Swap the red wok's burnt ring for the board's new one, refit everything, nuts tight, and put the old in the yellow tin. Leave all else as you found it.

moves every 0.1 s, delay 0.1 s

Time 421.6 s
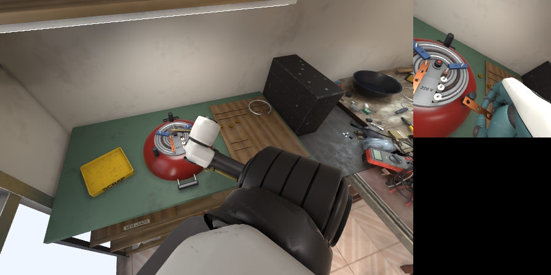C551 R498640356501600503512497599003t518534606i518558608m506545564r490542558l478541552e558624291 E449551

R514507493500520499500
R514511493501520499500
R515520492501520499500
R516528491501520499500
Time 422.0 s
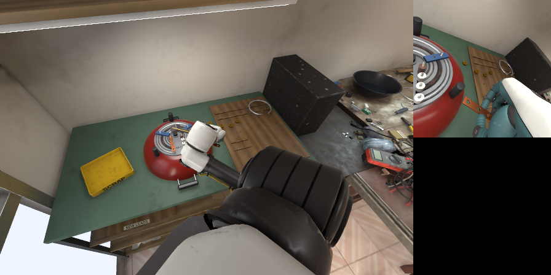C551 R504645354502600503539496592003t518534606i518558608m506545564r490542558l478541552e553627284 E449551

R518539491501519500500
R518547491501519500500
R519552490501519499500
R518551491502518499500
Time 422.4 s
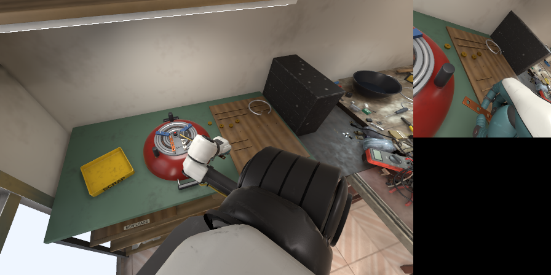C551 R512662350504600503563495578003t518534606i518558608m506545564r490542558l478541552e554629275 E449551

R514547493501514500500
R509539495501510500500
R505528497500506500500
R501519498
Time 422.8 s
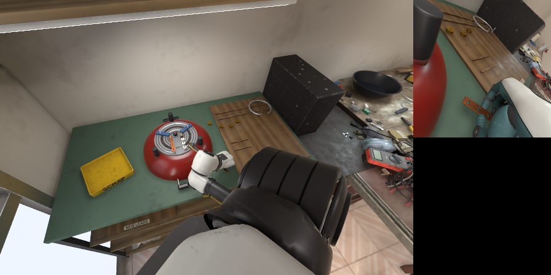C551 R518680348505600504576494565003t518534606i518558608m506545564r490542558l478541552e552630271 E449551

R499509500
hold
R499499500
hold
